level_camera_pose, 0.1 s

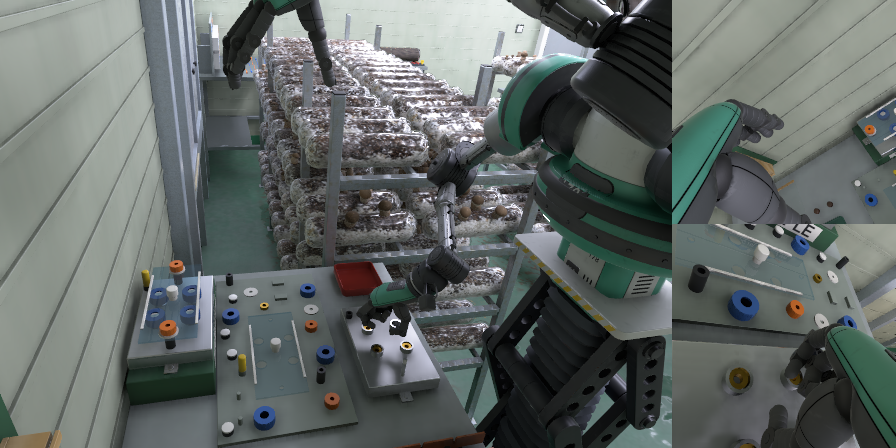R 141 666 735, 0 100 -1, -94 0 35, 16, tips 17 25 107, 18 69 108, 7 44 74, -10 41 65, -21 40 58. L -58 115 577, 0 100 0, 98 0 22, 96, tips 15 12 123, 21 -106 124, 4 -106 125, -13 -107 122, -28 -104 102. Base. Camera 720, 3 48 87, 100 -6 0
R535666434500600499406500535016t500500500i500500500m500500500r500500500l500500500 L485529394500600500598500522096t500500500i500500500m500500500r500500500l500500500 B500500500

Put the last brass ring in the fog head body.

R523666439500600499404500529016r500499501l500500501
